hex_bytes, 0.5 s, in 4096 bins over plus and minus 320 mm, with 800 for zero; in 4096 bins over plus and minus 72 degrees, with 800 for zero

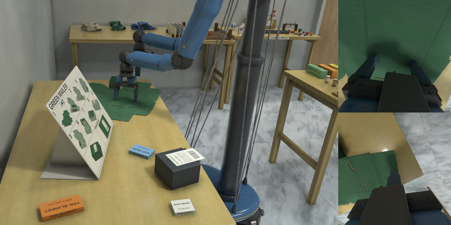R -149 615 1903, -2 100 0, 15 0 99, 0. L -182 657 1602, 0 100 0, 99 0 -16, 94. Base. Camera 671, 3 41 91, 100 -6 0

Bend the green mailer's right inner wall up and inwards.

7B18858E08077F1800FF1800800800800800800000800800800
